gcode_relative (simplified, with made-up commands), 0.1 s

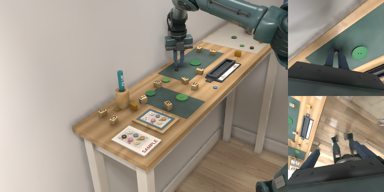R 346 63 1177, 0 0 -100, 0 -100 0, 110. L 496 474 895, 0 -1 -100, 4 -100 1, 15. Base. Camera -729 616 1508, 85 1 -53, -2 -100 -6

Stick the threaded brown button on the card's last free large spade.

T2 G91 G1 X-0.2 Y0.9 Z13.1 A0.0 B0.0 C0.0 S9.6
